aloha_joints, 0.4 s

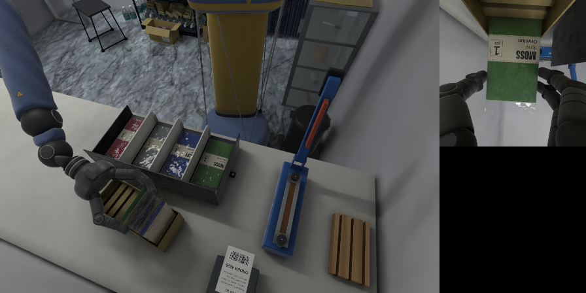R joints 77 53 -110 84 5 30 -18, 924 -224 173, 39 86 -33, -91 41 0, 93, tips 0 -60 177, 15 57 178, -15 53 178. Torso joints 832. Base. Camera 1087 39 756, -53 -9 -84, -9 100 -5
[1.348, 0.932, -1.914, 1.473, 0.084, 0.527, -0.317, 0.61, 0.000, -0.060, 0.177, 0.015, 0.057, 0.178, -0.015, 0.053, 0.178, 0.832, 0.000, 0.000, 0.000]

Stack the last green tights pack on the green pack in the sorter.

[1.488, 0.990, -1.932, 1.582, -0.014, 0.480, -0.245, 0.51, 0.000, -0.049, 0.177, 0.015, 0.045, 0.178, -0.015, 0.049, 0.178, 0.831, 0.000, 0.000, 0.000]
